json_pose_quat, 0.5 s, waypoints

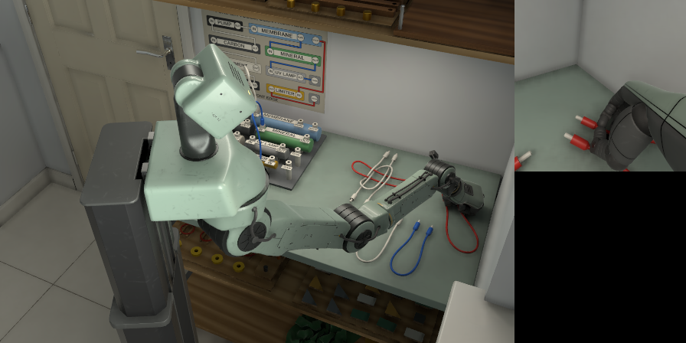R 748 474 -3, -3 34 -94, 100 -7 -5, 0, tips 23 45 128, 25 63 129, 8 52 86, -13 49 77. Base. Camera 136 -785 1249, -1 76 -65, 100 -3 -4
{"arm": {"position": [0.748, 0.474, -0.003], "rotation": [0.137, -0.722, -0.670, -0.109], "gripper": 0.000, "thumb": [0.023, 0.045, 0.128], "index": [0.025, 0.063, 0.129], "middle": [0.008, 0.052, 0.086], "ring": [-0.013, 0.049, 0.077]}, "base": [0.000, 0.000, 0.000]}

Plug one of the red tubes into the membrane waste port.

{"arm": {"position": [0.748, 0.474, 0.019], "rotation": [0.135, -0.726, -0.666, -0.110], "thumb": [0.025, 0.064, 0.119], "index": [0.029, 0.048, 0.120], "middle": [0.008, 0.053, 0.079], "ring": [-0.013, 0.050, 0.071]}}
